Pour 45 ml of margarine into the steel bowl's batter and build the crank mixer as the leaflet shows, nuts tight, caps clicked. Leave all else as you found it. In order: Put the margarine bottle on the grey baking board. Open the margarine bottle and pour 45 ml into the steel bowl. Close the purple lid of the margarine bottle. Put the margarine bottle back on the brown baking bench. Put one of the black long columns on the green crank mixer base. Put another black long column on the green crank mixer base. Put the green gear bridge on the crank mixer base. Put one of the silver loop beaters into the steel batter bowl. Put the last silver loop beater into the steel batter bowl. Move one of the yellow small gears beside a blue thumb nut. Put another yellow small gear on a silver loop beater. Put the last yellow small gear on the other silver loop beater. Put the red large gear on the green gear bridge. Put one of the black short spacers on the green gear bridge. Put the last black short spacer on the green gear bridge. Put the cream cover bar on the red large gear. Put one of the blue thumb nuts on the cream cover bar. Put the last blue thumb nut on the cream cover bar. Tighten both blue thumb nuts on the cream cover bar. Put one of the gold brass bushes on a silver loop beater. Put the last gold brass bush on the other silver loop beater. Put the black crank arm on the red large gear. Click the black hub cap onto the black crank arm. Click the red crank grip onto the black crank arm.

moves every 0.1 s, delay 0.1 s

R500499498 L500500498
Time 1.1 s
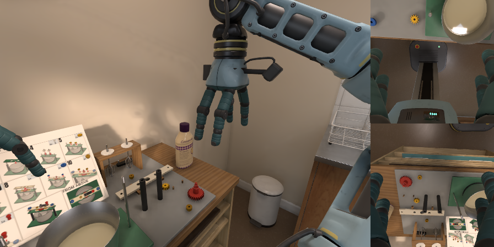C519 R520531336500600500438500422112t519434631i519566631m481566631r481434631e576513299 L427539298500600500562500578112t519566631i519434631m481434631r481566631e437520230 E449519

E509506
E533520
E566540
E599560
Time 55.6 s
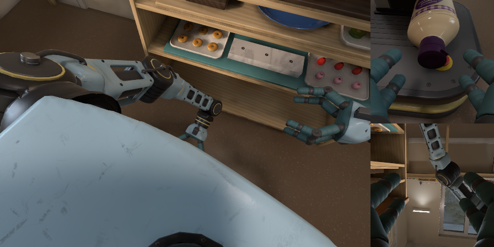C569 R566594294415533542457504410073t518455631i519544631m481544631r481455631e618567195 L501675283455537419413500548071t518544631i519456631m481456631r481544631e478596316 E535569

L496504493499500502500t500496500i500503500m500503500r500497500
L493509485499500503500t500487499i500520498m500519498r500481498
L490512480498500505500t500497500i500503500m500503500r500497500e507510482
L490511481498500505500
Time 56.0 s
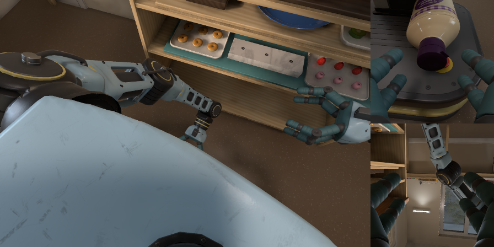C569 R566594294415533542457504410073t518455631i519544631m481544631r481455631e618567195 L499677279454535418412498548055t518536631i519465631m481465631r481535631e479598313 E535569

L490509483498500506500
L491508485498501506500
L491507486498501506500
L492506487498500505500
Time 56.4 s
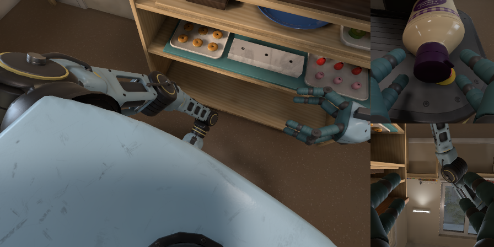C569 R566594294415533542457504410073t518455631i519544631m481544631r481455631e618567195 L496680273451529418413493549063t518540631i519460631m481460631r481540631e482602305 E535569

L494503491498500503500
hold
hold
hold
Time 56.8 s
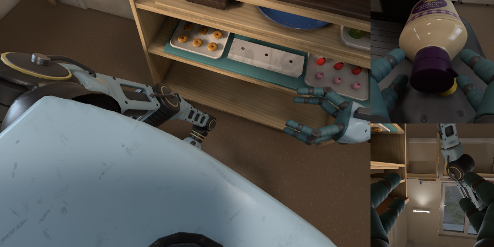C569 R566594294415533542457504410073t518455631i519544631m481544631r481455631e618567195 L494682271451526417413491549064t518540631i519460631m481460631r481540631e483603301 E535569

Lt500494500i500506500m500506500r500494500
Lt500488500i500512500m500512500r500488500
Lt500488500i500512500m500512500r500488500
Lt500488500i500512500m500512500r500488500
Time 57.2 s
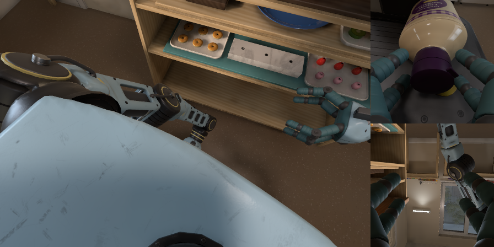C569 R566594294415533542457504410073t518455631i519544631m481544631r481455631e618567195 L494682271450526417413491549045t518530631i519469631m481469631r481531631e483603301 E535569

Lt500488500i500512500m500513500r500487500
Lt500497500i500503500m500503500r500497500
Lt500494498i500510497m500510497r500490497
Lt500485494i500524491m500522491r500479491
